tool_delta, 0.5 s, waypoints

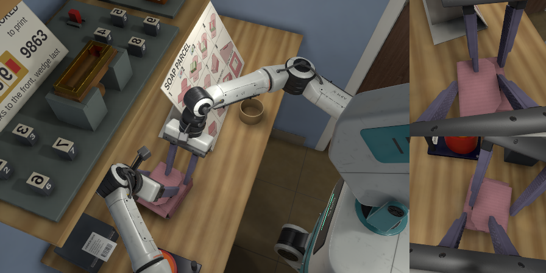R -86 918 461, -25 90 -34, -89 -8 46, 50. L -136 922 439, 30 87 40, 85 -6 -52, 94. Base. Camera 980, -1 84 55, 100 1 0

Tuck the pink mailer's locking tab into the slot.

R493497511508498503499 L500497499501500500508 B500500500
